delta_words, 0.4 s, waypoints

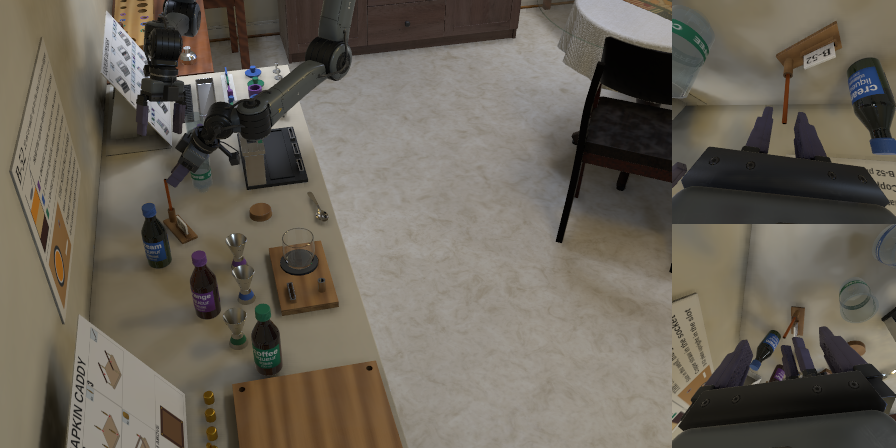R -463 1017 1662, -15 92 -37, 67 37 64, 94. L -424 1105 1582, -63 77 4, -11 -4 -99, 32. Base. Camera 1251, -2 62 78, 100 3 0

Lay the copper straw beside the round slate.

R right 0 L left 38 down 44 tipaway 3 ccw 3 tipleft 1 B500500500
